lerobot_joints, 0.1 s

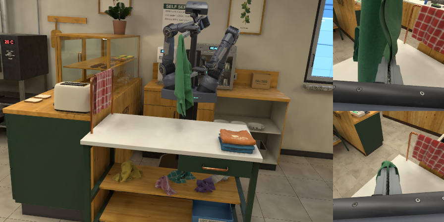R joints -41 35 18 59 -85 105 82, 523 -60 1413, 63 -60 -49, -69 -72 0, 3. L joints -15 16 1 135 -34 -34 1, 448 9 1149, 69 -66 -29, -69 -72 0, 3. Torso joints 593. Base. Camera 2510 82 1452, -96 -10 -27, -12 99 6
{"right_j1.pos": -40.9, "right_j2.pos": 35.4, "right_j3.pos": 18.4, "right_j4.pos": 58.8, "right_j5.pos": -84.8, "right_j6.pos": 104.5, "right_j7.pos": 81.9, "right_grip.pos": 2, "left_j1.pos": -14.8, "left_j2.pos": 16.0, "left_j3.pos": 1.1, "left_j4.pos": 135.4, "left_j5.pos": -34.0, "left_j6.pos": -34.3, "left_j7.pos": 1.1, "left_grip.pos": 2, "t1.pos": 592.9, "forward.pos": 0.0, "left.pos": 0.0, "turn_left.pos": 0.0}

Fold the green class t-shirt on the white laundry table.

{"right_j1.pos": -38.0, "right_j2.pos": 31.0, "right_j3.pos": 19.0, "right_j4.pos": 63.7, "right_j5.pos": -82.7, "right_j6.pos": 101.8, "right_j7.pos": 81.5, "right_grip.pos": 5, "left_j1.pos": -14.4, "left_j2.pos": 10.1, "left_j3.pos": 2.2, "left_j4.pos": 135.2, "left_j5.pos": -36.3, "left_j6.pos": -26.7, "left_j7.pos": 5.8, "left_grip.pos": 1, "t1.pos": 592.9, "forward.pos": 0.0, "left.pos": 0.0, "turn_left.pos": 0.0}
